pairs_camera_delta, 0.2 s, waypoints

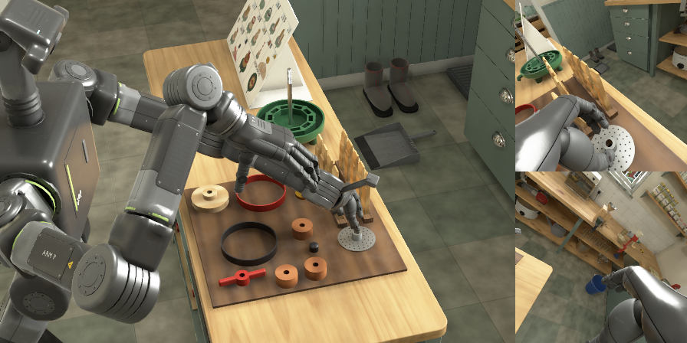R 28 17 1346, 11 82 57, 99 -12 -2, 96, tips 15 -12 123, 21 106 124, 4 106 125, -13 107 122, -28 104 102. L 228 114 1924, 37 74 56, -5 62 -79, 31, tips 15 -24 124, 24 -70 125, 6 -70 125, -10 -40 66, -22 -39 60. Base. Camera 1357, -4 -79 -62

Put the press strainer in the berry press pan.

R: position x=+0 y=-1 z=+0 rotation rx=+0.1 ry=+0.0 rz=+0.0 | L: position x=+2 y=+5 z=+12 rotation rx=-0.1 ry=-2.4 rz=-1.8 grip=+1 thumb thumb_x=+0 thumb_y=+0 thumb_z=+0 ring ring_x=+0 ring_y=+0 ring_z=+0 little little_x=+1 little_y=+0 little_z=+0 | base forward=+0 left=+0 turn_left=+0.0
